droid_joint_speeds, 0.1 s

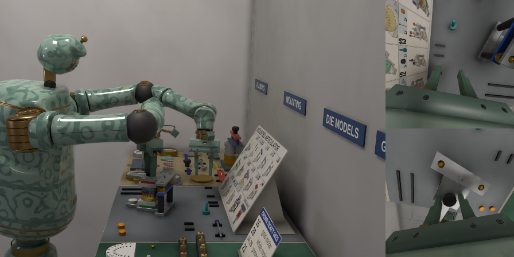R joints 104 11 -91 103 -120 109 33, 408 15 987, -1 0 -100, 40 -91 0, 39. L joints 111 17 -114 65 -85 83 -79, 599 93 962, -2 -19 -98, -100 10 0, 39. Torso joints 294. Base. Camera 441 -1476 1426, 7 98 -19, 100 -7 3

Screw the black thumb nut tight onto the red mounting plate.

[0.20, -0.04, -0.22, -0.01, 0.28, -0.29, -1.93, 0.65, 0.00, 0.00, 0.00, 0.00, 0.00, 0.00, -0.01, 0.65, 0.000, 0.000, 0.000, 0.00]
